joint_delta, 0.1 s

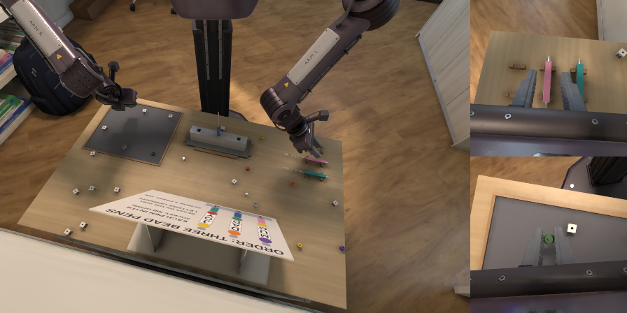R joints 39 76 -77 112 -83 -6 130, 188 -341 128, -49 5 -87, 8 100 0, 14. L joints 90 18 -141 91 -78 -26 63, 465 320 141, 24 67 -71, 94 -34 0, 32. Torso joints 737. Base. Camera 835 -52 786, -49 11 -86, 12 99 5

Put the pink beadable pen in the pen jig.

R688474309521501509495487 L499500500499501499500500 B500500500
